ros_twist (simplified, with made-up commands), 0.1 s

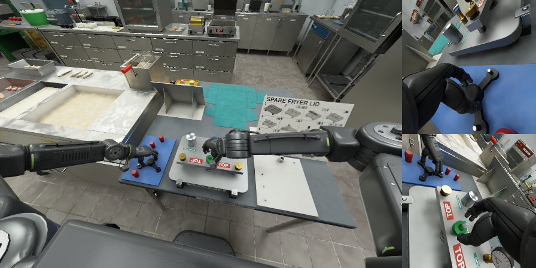R 425 28 961, 0 0 -100, 74 67 0, 37, tips 13 16 105, 21 65 106, 5 65 106, -9 35 48, -18 35 44. L 416 328 836, 0 0 -100, -74 67 0, 43, tips 13 -11 104, 20 -67 105, 5 -67 105, -8 -34 55, -18 -33 50. Base. Camera 130 16 1437, 64 12 -76, 18 -98 0

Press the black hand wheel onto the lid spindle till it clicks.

right_twist: {linear: {x: 0.005, y: 0.000, z: 0.007}, angular: {x: 0.00, y: 0.00, z: 0.00}}
right_gripper: {position: 0.041}
right_thumb: {thumb_x: 0.000, thumb_y: 0.000, thumb_z: 0.000}
right_index: {index_x: 0.000, index_y: 0.000, index_z: 0.000}
right_middle: {middle_x: 0.000, middle_y: 0.000, middle_z: 0.000}
right_ring: {ring_x: 0.000, ring_y: -0.005, ring_z: 0.016}
right_little: {little_x: -0.001, little_y: -0.002, little_z: 0.013}
left_twist: {linear: {x: 0.000, y: 0.000, z: 0.000}, angular: {x: 0.00, y: 0.00, z: 0.00}}
left_gripper: {position: 0.043}
left_thumb: {thumb_x: 0.000, thumb_y: 0.000, thumb_z: 0.000}
left_index: {index_x: 0.000, index_y: 0.000, index_z: 0.000}
left_middle: {middle_x: 0.000, middle_y: 0.000, middle_z: 0.000}
left_ring: {ring_x: 0.000, ring_y: 0.000, ring_z: 0.000}
left_little: {little_x: 0.000, little_y: 0.000, little_z: 0.000}
cmd_vel: {linear: {x: 0.000, y: 0.000}, angular: {z: 0.00}}
